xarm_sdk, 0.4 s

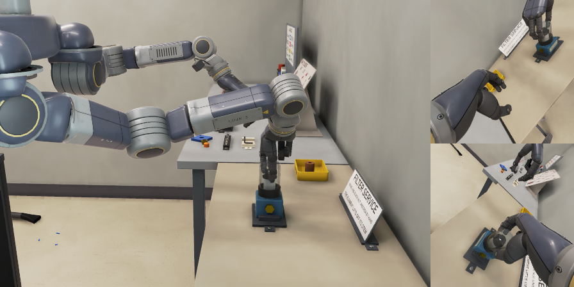R 547 110 116, 0 0 -100, -1 100 0, 42, tips 15 19 124, 24 76 125, 6 76 125, -10 40 64, -21 39 58. L 489 391 172, 0 0 -100, -91 42 0, 40, tips 15 -19 124, 24 -75 125, 6 -74 125, -10 -41 65, -22 -39 59. Base. Camera 401 -906 491, 2 96 -28, 100 -2 -1
right.set_servo_cartesian([546.6, 110.1, 115.8, 179.7, 0.0, -179.2])
right.set_gripper_position(373)
right.move_thumb(14.6, 18.8, 124.0)
right.move_index(24.2, 75.5, 125.1)
right.move_middle(6.2, 76.3, 125.1)
right.move_ring(-9.7, 40.1, 64.3)
right.move_little(-21.1, 38.7, 58.2)
left.set_servo_cartesian([489.0, 391.1, 171.9, -180.0, -0.3, -115.1])
left.set_gripper_position(356)
left.move_thumb(15.1, -19.2, 124.3)
left.move_index(23.8, -74.5, 125.3)
left.move_middle(6.0, -74.5, 125.2)
left.move_ring(-9.8, -40.6, 65.4)
left.move_little(-21.7, -39.1, 59.1)
base.move(0.0, 0.0, 0.0)

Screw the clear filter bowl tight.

right.set_servo_cartesian([546.2, 110.1, 116.0, 179.9, -0.2, -226.9])
right.set_gripper_position(233)
right.move_thumb(18.2, 48.9, 115.5)
right.move_index(22.3, 59.4, 121.6)
right.move_middle(5.5, 60.0, 120.5)
right.move_ring(-9.6, 40.0, 60.5)
right.move_little(-20.0, 38.7, 54.7)
left.set_servo_cartesian([488.6, 391.0, 172.3, -180.0, -0.2, -115.1])
left.set_gripper_position(358)
left.move_thumb(15.0, -19.1, 124.3)
left.move_index(23.8, -74.2, 125.3)
left.move_ring(-9.8, -40.6, 65.2)
left.move_little(-21.4, -39.2, 58.8)
